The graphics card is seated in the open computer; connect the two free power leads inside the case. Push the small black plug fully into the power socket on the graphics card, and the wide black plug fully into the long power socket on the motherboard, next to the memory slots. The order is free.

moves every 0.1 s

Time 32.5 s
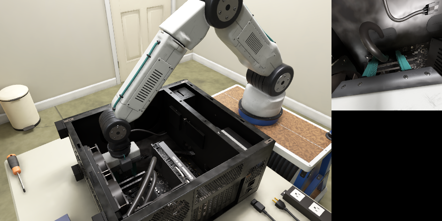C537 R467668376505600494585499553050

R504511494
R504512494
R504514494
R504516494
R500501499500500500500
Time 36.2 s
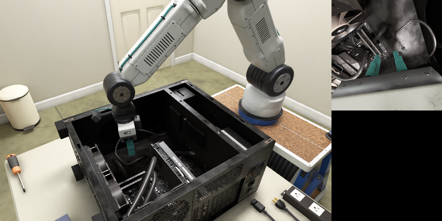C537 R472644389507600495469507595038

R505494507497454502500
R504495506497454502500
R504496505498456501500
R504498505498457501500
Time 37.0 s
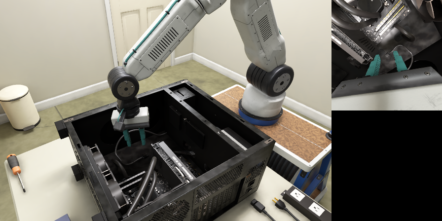C537 R476642394509600497401509487038

R504500505496455500500
R504499505496454501500
R504500505496454501500
R505501504496455500500
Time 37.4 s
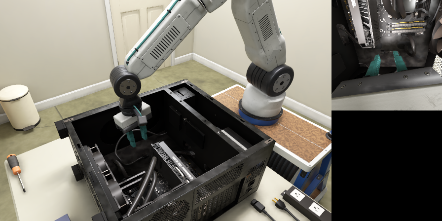C537 R478642396510599498433505426038

R505505505496455499500
R504510506496455498500
R502520508497458498500
R500528511497462497500
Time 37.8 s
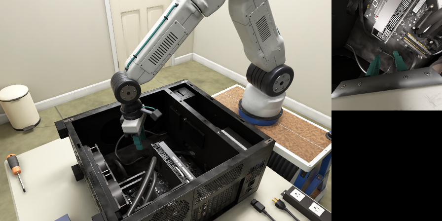C537 R479649399514599500492502400038

R498532514498471497500
R496531516499481498500
R496523513499490499500
R497514509
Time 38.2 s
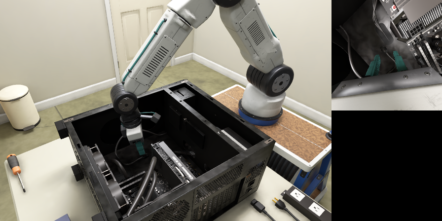C537 R478661405517599502517499402038

R498505505
R499501502501500500500
hold
R500500500500500500500
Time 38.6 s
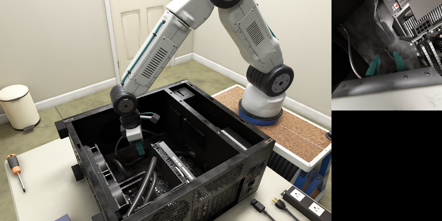C537 R478661406517598503518500402038

hold
hold
hold
R500504500
R500510500500500500505
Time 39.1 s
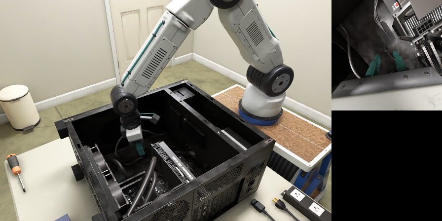C537 R478663406517599503518500402038

R501517500500501500500
R502520501
R502521501
R502518501
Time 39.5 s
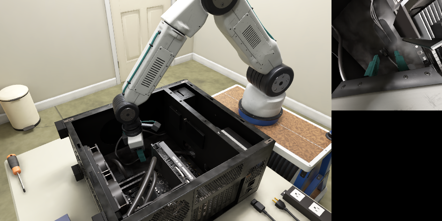C537 R478671406517598503517500401043

R501511500
R501506499
R501502497
R502501494500500500487
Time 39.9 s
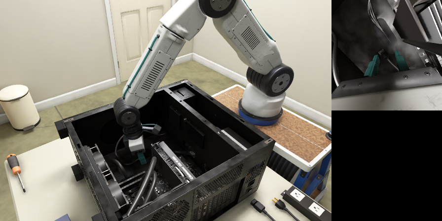C537 R479674406517599503517500401043

R502501492
R502501493500500500460
R501501495500500500460
R501501498499500500460
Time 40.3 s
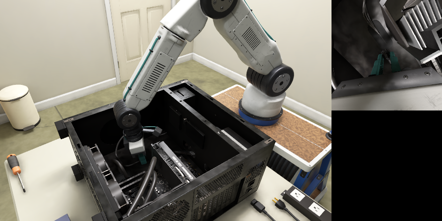C537 R479674403517599503517500401020

R500501500499500500480
hold
hold
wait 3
R500501499500504500500
